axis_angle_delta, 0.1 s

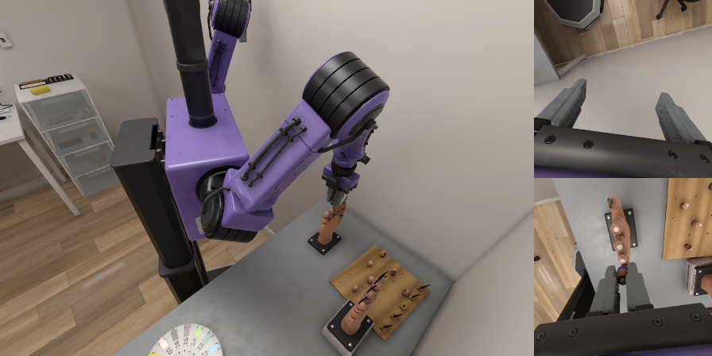R 410 -102 242, 0 0 -100, 42 -91 0, 15. L 250 500 598, 0 0 -100, 0 100 0, 94. Base. Camera 45 -566 816, 22 72 -66, 96 -28 1

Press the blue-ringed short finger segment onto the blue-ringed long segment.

right position: 0.1 0.1 -0.8; rotation: 0.04 -0.78 0.62 0.2; gripper: 0.0
left position: 0.0 0.0 0.0
base: 0.0 0.0 0.0
